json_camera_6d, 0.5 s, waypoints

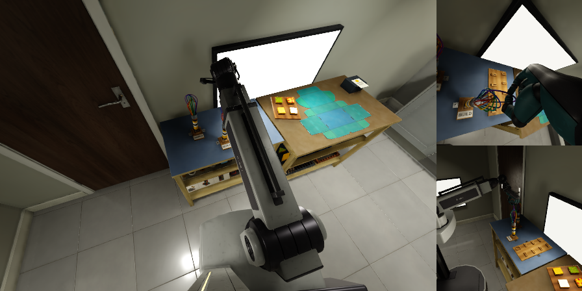R 48 -218 798, 9 65 76, 26 -75 61, 0, tips 18 39 104, 20 52 103, 7 34 79, -8 30 71, -17 31 64. Base. Camera 892, 0 -55 -84
{"arm": {"position": [0.048, -0.218, 0.798], "rotation": [-0.960, -0.143, 0.240, 0.263, -0.750, 0.606], "gripper": 0.000, "thumb": [0.018, 0.039, 0.104], "index": [0.020, 0.052, 0.103], "middle": [0.007, 0.034, 0.079], "ring": [-0.008, 0.030, 0.071], "little": [-0.017, 0.031, 0.064]}, "base": [0.000, 0.000, 0.000]}

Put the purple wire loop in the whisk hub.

{"arm": {"position": [0.049, -0.208, 0.814], "rotation": [-0.962, -0.138, 0.235, 0.255, -0.758, 0.601], "gripper": 0.000, "thumb": [0.018, 0.040, 0.103], "index": [0.020, 0.050, 0.101], "middle": [0.007, 0.034, 0.079], "ring": [-0.008, 0.030, 0.070], "little": [-0.017, 0.031, 0.065]}, "base": [0.000, 0.000, 0.000]}
